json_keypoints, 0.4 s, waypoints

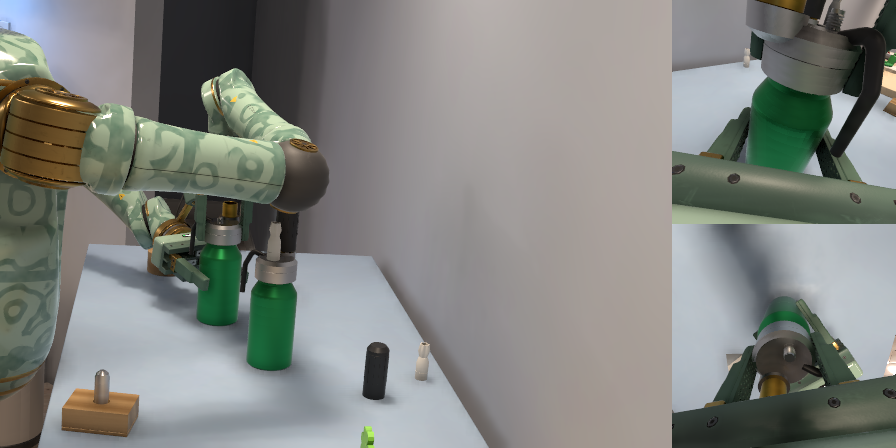R 440 -18 1005, 0 0 -100, -95 33 0, 58. L 441 -25 931, 8 -98 -18, -100 -8 0, 65. Base. Camera -435 -1422 1457, 60 76 -25, 80 -60 9
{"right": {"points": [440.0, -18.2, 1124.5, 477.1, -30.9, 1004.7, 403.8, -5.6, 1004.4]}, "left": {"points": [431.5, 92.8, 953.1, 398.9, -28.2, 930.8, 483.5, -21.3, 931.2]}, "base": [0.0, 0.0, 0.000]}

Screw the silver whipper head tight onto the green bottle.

{"right": {"points": [440.3, -18.8, 1124.0, 472.3, -33.3, 1004.4, 411.1, -4.9, 1003.6]}, "left": {"points": [429.4, 92.1, 951.8, 403.7, -28.9, 929.3, 478.1, -21.7, 929.7]}}
